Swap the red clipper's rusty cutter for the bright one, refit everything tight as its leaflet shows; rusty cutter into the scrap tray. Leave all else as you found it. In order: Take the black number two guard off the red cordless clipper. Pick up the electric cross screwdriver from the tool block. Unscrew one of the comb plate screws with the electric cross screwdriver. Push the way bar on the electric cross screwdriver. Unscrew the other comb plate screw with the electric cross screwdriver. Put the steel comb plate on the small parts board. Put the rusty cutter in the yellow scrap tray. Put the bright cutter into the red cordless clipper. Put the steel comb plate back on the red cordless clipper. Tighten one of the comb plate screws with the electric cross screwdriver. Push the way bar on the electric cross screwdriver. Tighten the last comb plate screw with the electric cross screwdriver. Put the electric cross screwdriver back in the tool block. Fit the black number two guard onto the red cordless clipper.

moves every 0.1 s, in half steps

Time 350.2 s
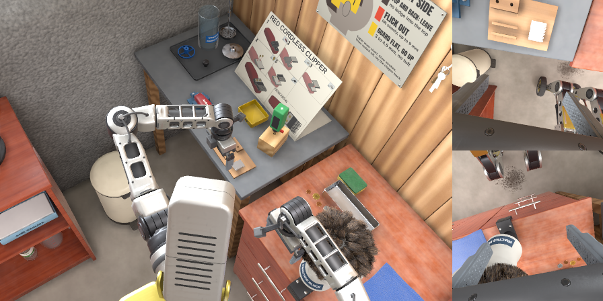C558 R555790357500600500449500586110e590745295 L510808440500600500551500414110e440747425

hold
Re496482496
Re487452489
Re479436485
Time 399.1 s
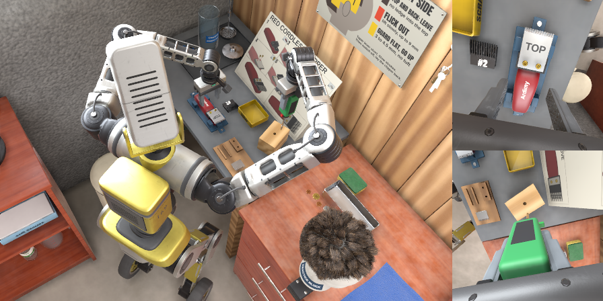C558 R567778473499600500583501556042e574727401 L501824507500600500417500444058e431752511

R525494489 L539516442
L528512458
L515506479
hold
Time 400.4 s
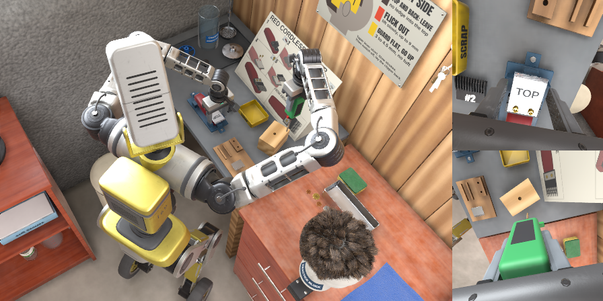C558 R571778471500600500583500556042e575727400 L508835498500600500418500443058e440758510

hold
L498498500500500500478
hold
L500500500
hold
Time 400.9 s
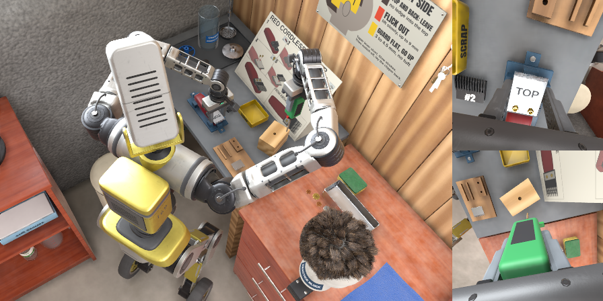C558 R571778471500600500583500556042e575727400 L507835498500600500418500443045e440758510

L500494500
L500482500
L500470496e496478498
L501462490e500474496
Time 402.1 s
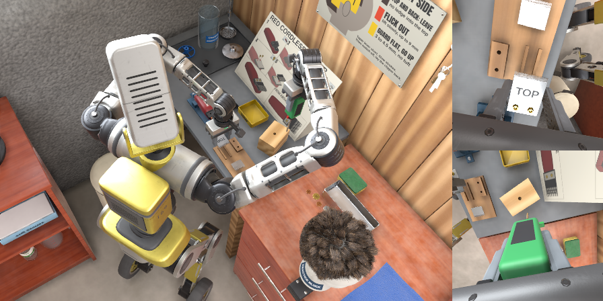C558 R571778471500600500583500556042e575727400 L512831468500600500416500446045e453753504

hold
hold
hold
L506512494
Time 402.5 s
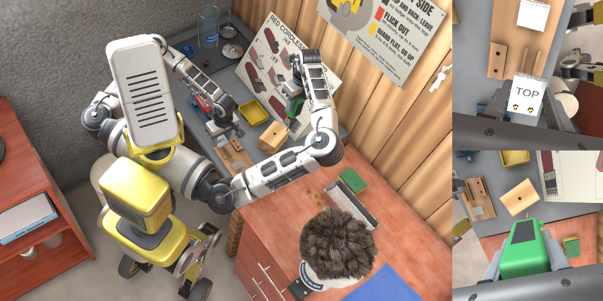C558 R571778471500600500583500556042e575727400 L512831468500600500416500446045e453754504

L509528487
L509540487e522516491
L507544490
L504534494
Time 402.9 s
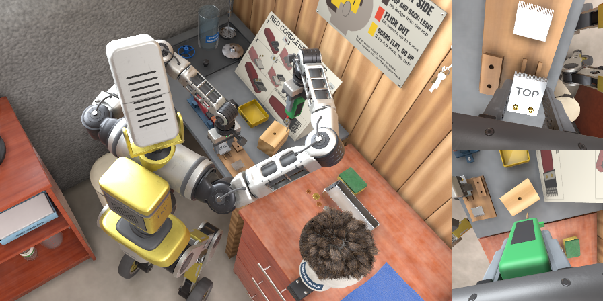C558 R571778471500600500583500556042e575727400 L514840466500600500416500446045e458758502

L500520498500500498500
L500508500
hold
hold
L500500500
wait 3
L500500500500500500511
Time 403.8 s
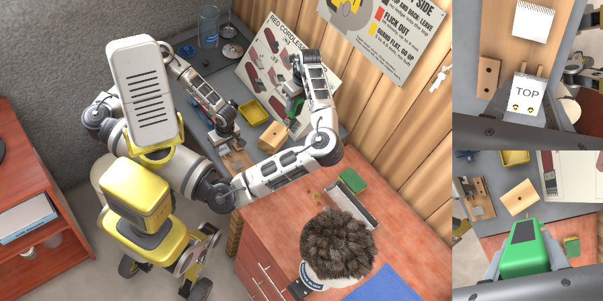C558 R571778471500600500583500556042e575727400 L514842465501600500416501446045e458759502

hold
hold
hold
L500498500
L500480500
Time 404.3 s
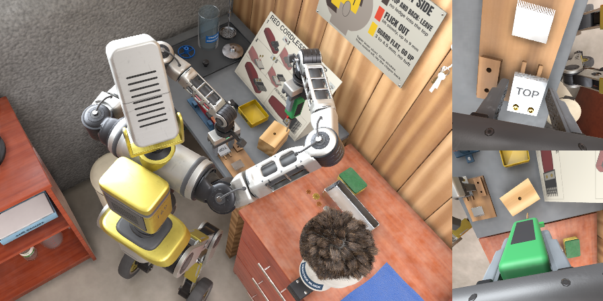C558 R571778471500600500583500556042e575727400 L514842465501600500416501446056e458759502

L498458502
L497438510
L495428520
L491448549500498500500
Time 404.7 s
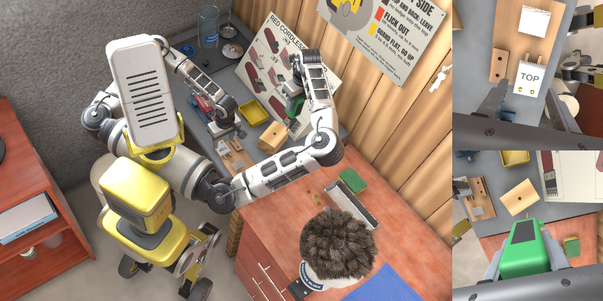C558 R571778471500600500583500556042e575727400 L514829468501600500416501446056e454753503

L485478579e453490521
L480498597500496502500e447500523
L480506601e449506521
L483506587500498500500e463506514
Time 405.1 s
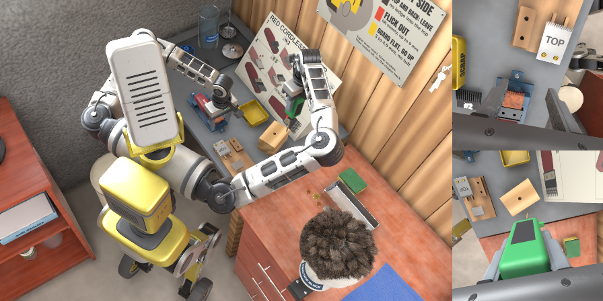C558 R571778471500600500583500556042e575727400 L510827488500600500417500444056e443752508

L488504567500498500500e475506509
L492502539
hold
hold
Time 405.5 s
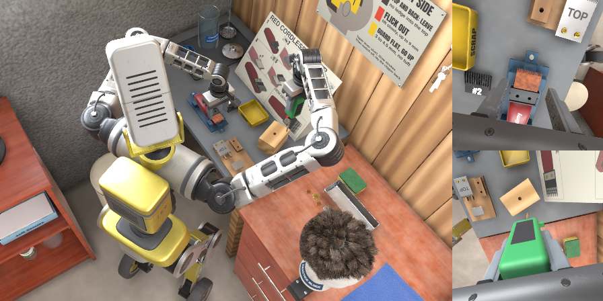C558 R571778471500600500583500556042e575727400 L508827497500600500418500443056e439753509

hold
L500500500
hold
L500512500
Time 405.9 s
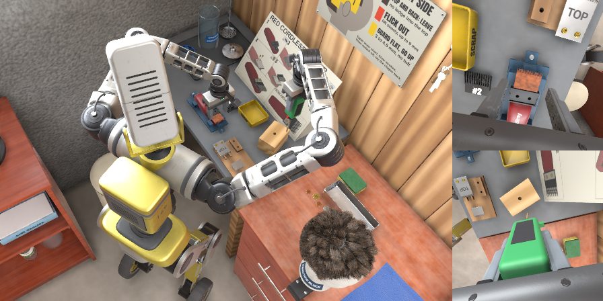C558 R571778471500600500583500556042e575727400 L508828497500600500418500443056e439753509

L500528500
L500536498
L500534500
L500524500
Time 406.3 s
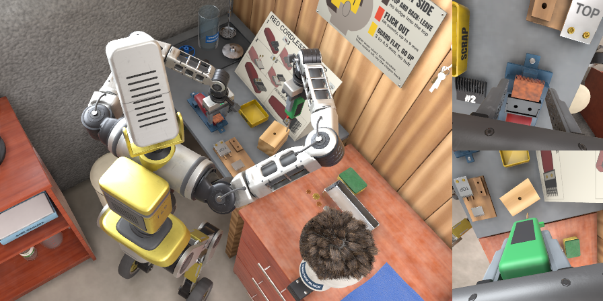C558 R571778471500600500583500556042e575727400 L508835497500600500418500443056e440757510

hold
hold
hold
L500500500500500500476
hold
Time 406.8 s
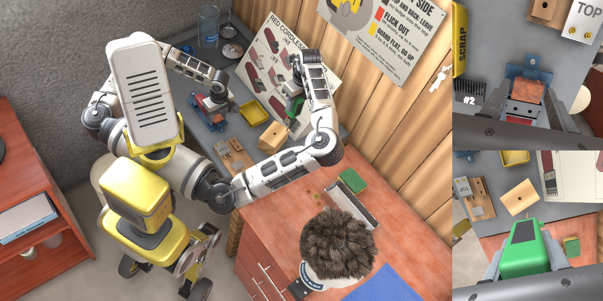C558 R571778471500600500583500556042e575727400 L508835497500600500418500443041e440758510

hold
hold
L500494500
L500482500
L502470502500496500500
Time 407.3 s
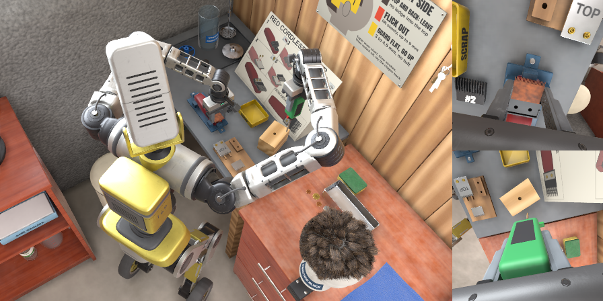C558 R571778471500600500583500556042e575727400 L508834497500600500418500443041e440757510

L510466503500486500500
L525472509500472500500
L543488516500452500500e537492486
L557502519500436500500
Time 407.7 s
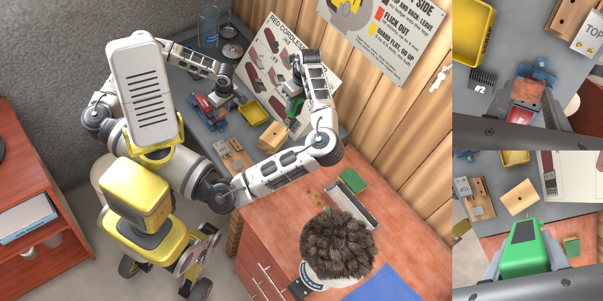C558 R571778471500600500583500556042e575727400 L514828499500600500433500426041e444755508

L561506521500430500500
L561506523500430500500
L561506523502430498500
L561506521502430498500e558514467
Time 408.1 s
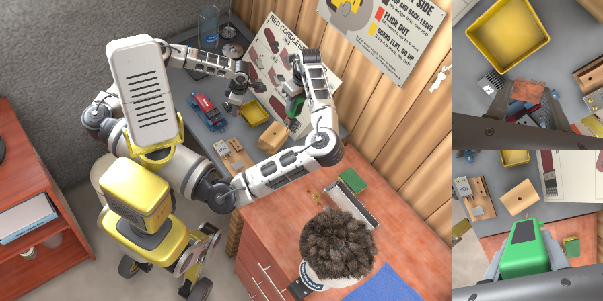C558 R571778471500600500583500556042e575727400 L527830504500600500481500402041e457759502

L561508523502432500500e562514456
L557506521500436500500
L545504515500448498500
L529502512502466498500
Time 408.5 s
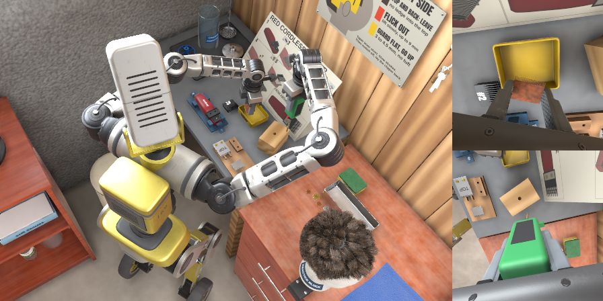C558 R571778471500600500583500556042e575727400 L540831508500600499528499404041e470763493

L512502507502484500500
hold
hold
L498514500500500500500
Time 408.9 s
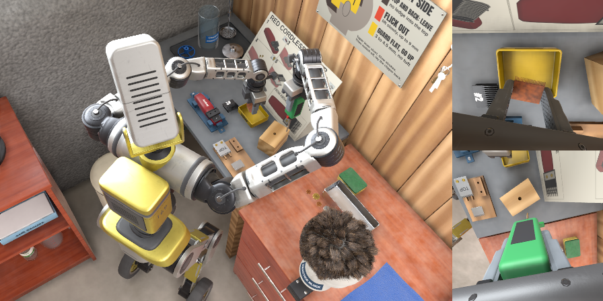C558 R571778471500600500583500556042e575727400 L541831509500600500535500406041e472764491

L498528500500496500500
L500542500
L500548500
L500540498
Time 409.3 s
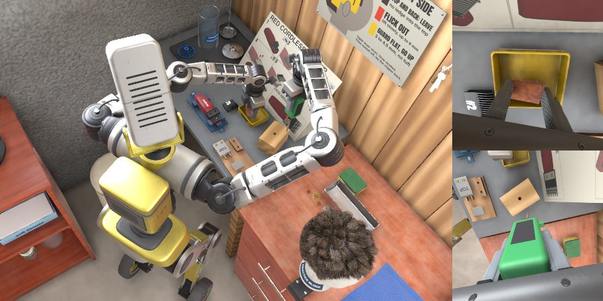C558 R571778471500600500583500556042e575727400 L541840509500600500537500407041e473770490

L500524500
L500510500
hold
hold
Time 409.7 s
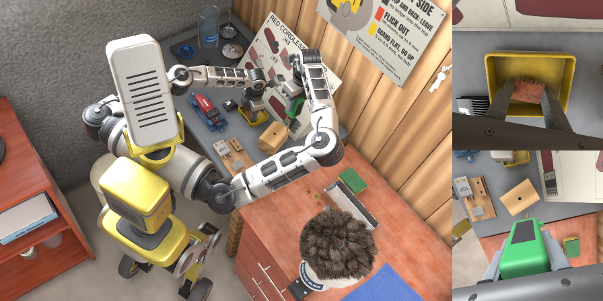C558 R571778471500600500583500556042e575727400 L541843509500600500537500407041e474772489

hold
L500498500498500502510
L500498500500500502507
L500500500500500500500
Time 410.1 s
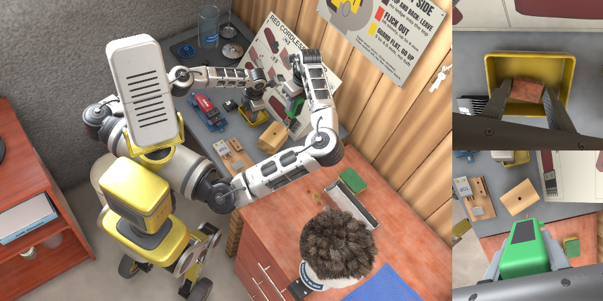C558 R571778471500600500583500556042e575727400 L541843509499600500536500407048e474772488

hold
L500488500
L500464498
L498440494500502500508
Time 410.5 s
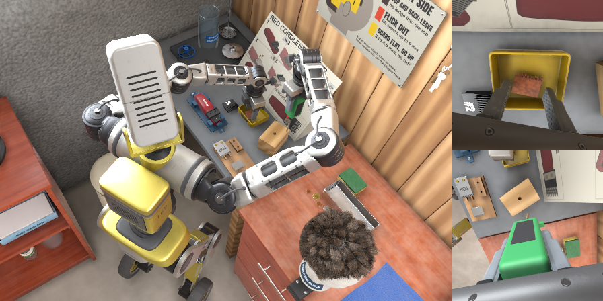C558 R571778471500600500583500556042e575727400 L541838509499600500536500407048e474770489

L495424484500508500500e485444517
L492436466500520500500e481442517
L489466449500538500500
L486490435500552500500
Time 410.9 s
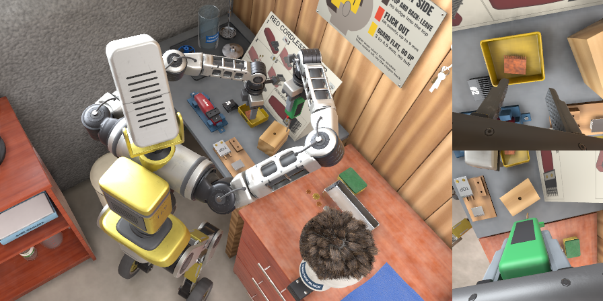C558 R571778471500600500583500556042e575727400 L539827500500600500515500401056e469759493

L484500429500558500500
L484502429498560500500
L486502427498560500500
L486500427500560500500e496488500
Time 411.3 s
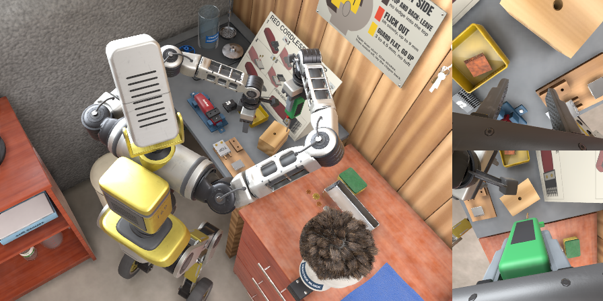C558 R571778471500600500583500556042e575727400 L536827484500600500469500405056e466757496

L484500427500560500500e502484496
L484502427500560500500
L486502427498560500500
L484506423498556500500
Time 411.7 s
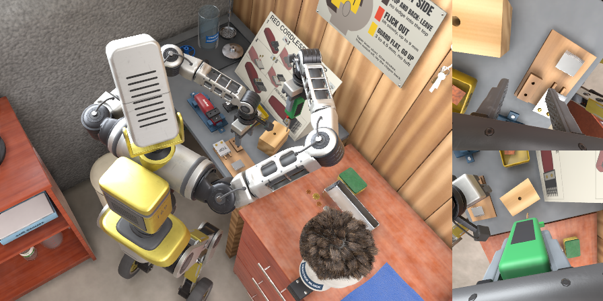C558 R571778471500600500583500556042e575727400 L532827467500600500430500429056e467755495

L481516413500550500500
L483524417500536500500e525506479
L486526435500516500500e521504481
L490518459500504500500e513504487
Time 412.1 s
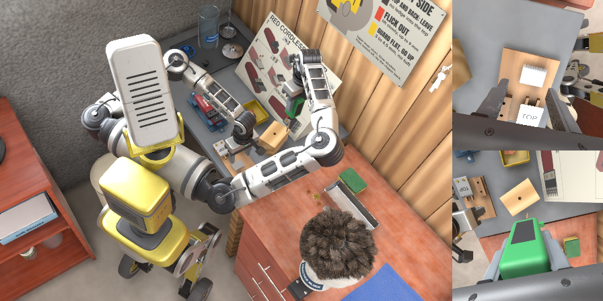C558 R571778471500600500583500556042e575727400 L529832451501600500416501446056e471756491

L495508482e508506494
Le502498498
hold
hold
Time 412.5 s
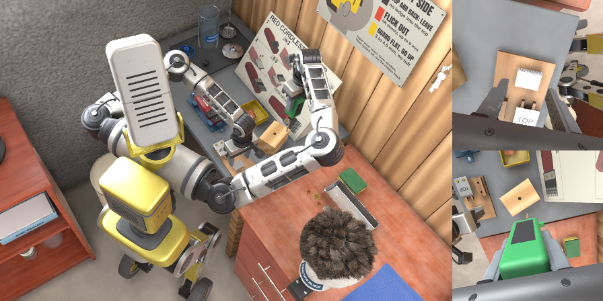C558 R571778471500600500583500556042e575727400 L528833450500600500416500446056e472756490

L500520500
L500538498
L500542498
L500538500
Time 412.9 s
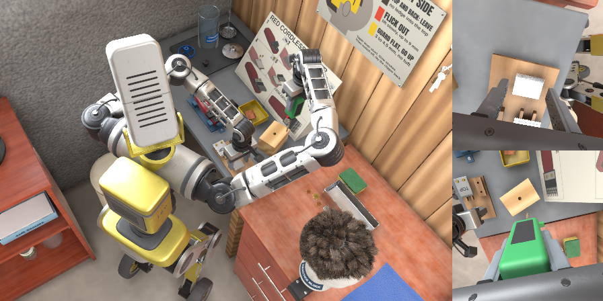C558 R571778471500600500583500556042e575727400 L528841450500600500416500446056e473760489

L500522500
hold
L500500500
hold
L500500500500500500476
hold
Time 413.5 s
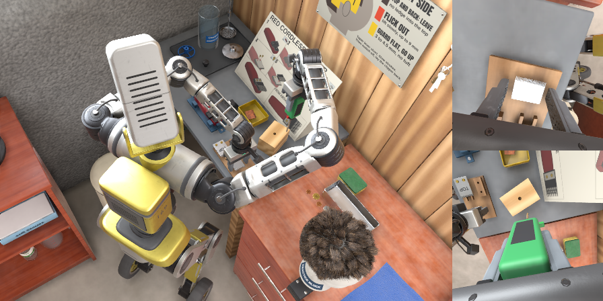C558 R571778471500600500583500556042e575727400 L528842450500600500416500446051e473762489

hold
hold
L500496500
L500476500
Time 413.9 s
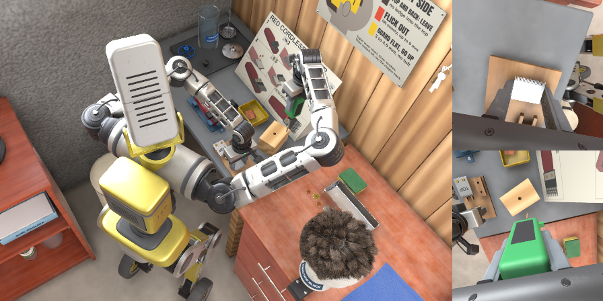C558 R571778471500600500583500556042e575727400 L529842450500600500416500446041e473762489

L498452502
L493438512
L488438527e473462520
L475460556e456472535
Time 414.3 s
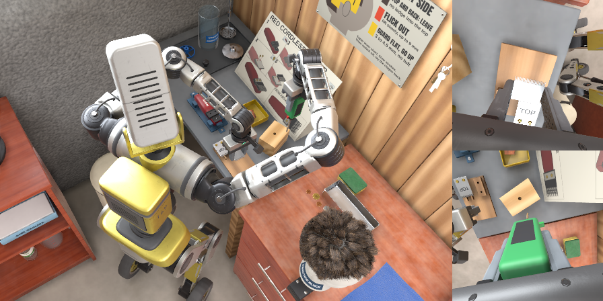C558 R571778471500600500583500556042e575727400 L527829454501600500416501446041e470755492

L463486584500498502500e439486548
L458498599e431496550
L458500599500498500500e432498544
L456500599500498500500e428500540
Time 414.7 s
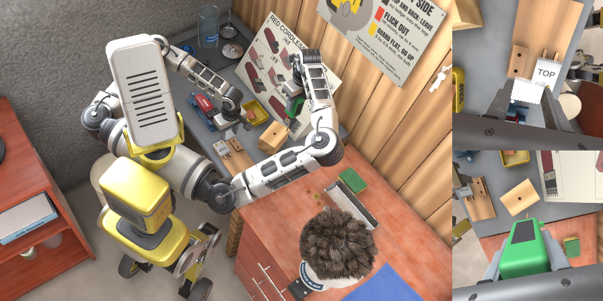C558 R571778471500600500583500556042e575727400 L517828476501600500417500445041e455753503

L456500599500498500500e430500534
L459504592500498500500
L465508584
L475522556502498502500
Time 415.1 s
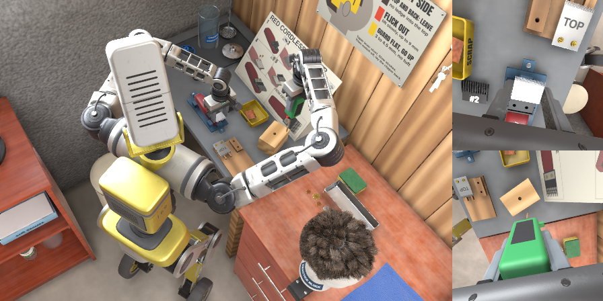C558 R571778471500600500583500556042e575727399 L509830496501600499417500444041e441754509

L487530525
L496520506
hold
L500500500
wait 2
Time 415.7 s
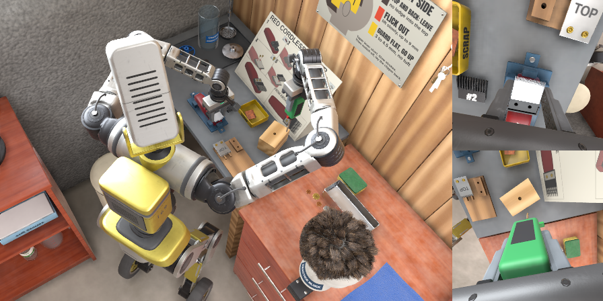C558 R571778471500600500583500556042e575727400 L508833497500600500418500443041e440757510

L500502500500498500500
L500506500
L500508500
L500508500
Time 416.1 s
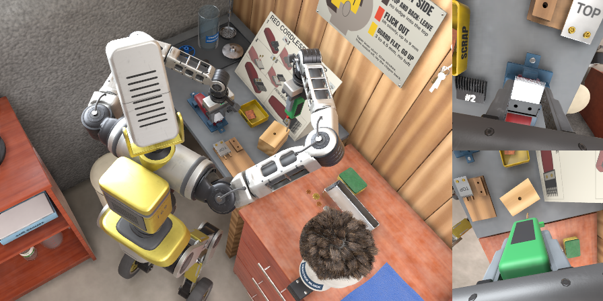C558 R571778471500600500583500556042e575727400 L508835497500600500418500443041e440757510

L500508500
L500506500
hold
hold
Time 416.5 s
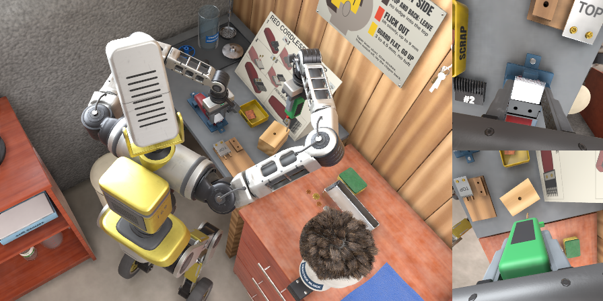C558 R571778471500600500583500556042e575727400 L508836497500600500418500443041e440758510

L500500500500500500515
hold
hold
hold
L500496500
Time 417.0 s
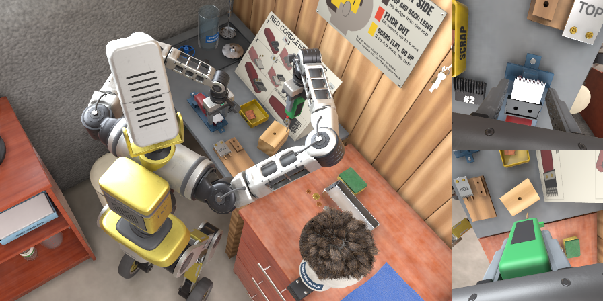C558 R571778471500600500583500556042e575727400 L508836497500600500418500443056e441758510

L500480500
L500462494e496476498
L504462474500500500503e506472494
L509474449500502500500e518480491
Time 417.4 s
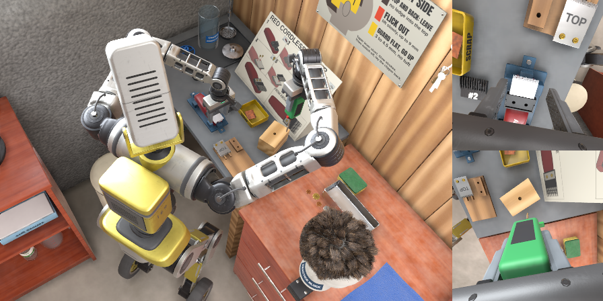C558 R571778471500600499583500556042e575727400 L509829493500600500418500443059e441754509

L516492425e529490488
L519504407500504500500e543496483
L520510401e555498477
L519512407498504500500
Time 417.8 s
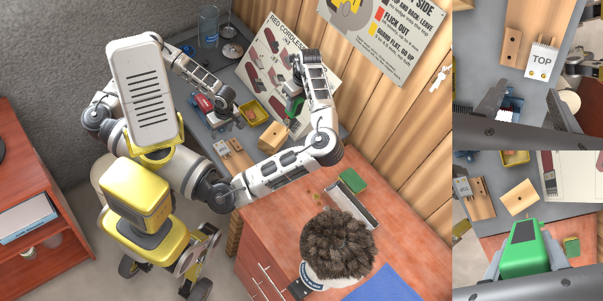C558 R571778471500600500583500556042e575727400 L513829473500600501417500445059e450753505

L512518433
L506522462
L503514484
L502504496
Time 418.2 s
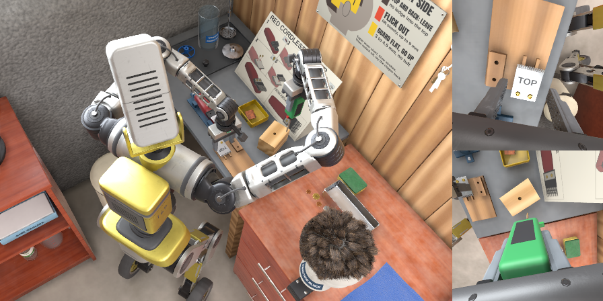C558 R571778471500600500583500556042e575727400 L514833466500600500416500446059e456755502

hold
hold
L500518500
L500536500
L500542498
